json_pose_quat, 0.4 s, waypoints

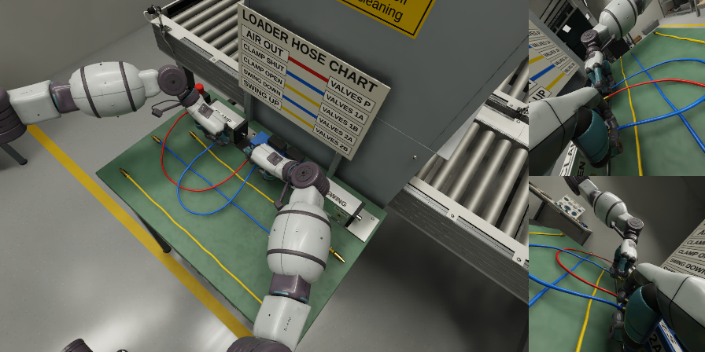R 883 8 893, 13 40 -91, 7 91 41, 8, tips 24 38 133, 26 79 135, 9 54 93. L 871 169 890, 14 -8 -99, -20 97 -11, 0, tips 24 -51 133, 28 -65 134, 9 -56 78. Base. Camera 461 -324 1746, 42 29 -86, 65 -76 6
{"right": {"position": [0.883, 0.008, 0.893], "rotation": [0.054, 0.050, 0.975, 0.210], "gripper": 0.008, "thumb": [0.024, 0.038, 0.133], "index": [0.026, 0.079, 0.135], "middle": [0.009, 0.054, 0.093]}, "left": {"position": [0.871, 0.169, 0.890], "rotation": [0.066, -0.105, 0.991, -0.048], "gripper": 0.000, "thumb": [0.024, -0.051, 0.133], "index": [0.028, -0.065, 0.134], "middle": [0.009, -0.056, 0.078]}, "base": [0.000, 0.000, 0.000]}

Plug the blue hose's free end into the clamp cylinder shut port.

{"right": {"position": [0.884, 0.008, 0.892], "rotation": [0.053, 0.050, 0.975, 0.210]}, "left": {"position": [0.863, 0.170, 0.890], "rotation": [0.065, -0.106, 0.991, -0.048], "thumb": [0.027, -0.067, 0.124], "index": [0.031, -0.051, 0.126]}}
